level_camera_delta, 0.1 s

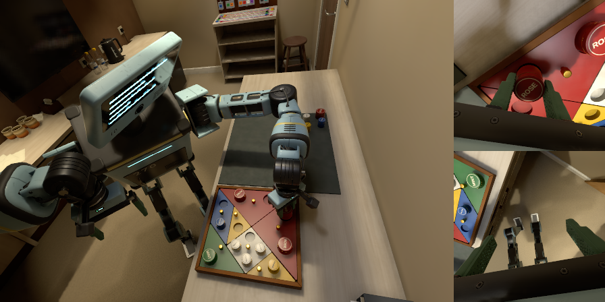R -369 494 271, 0 100 0, -87 0 -49, 110. L 81 697 378, 0 100 0, -85 0 -53, 42. Base. Camera 767, -12 70 70, 98 17 0

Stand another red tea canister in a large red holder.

L500503500500500500490 B500500500
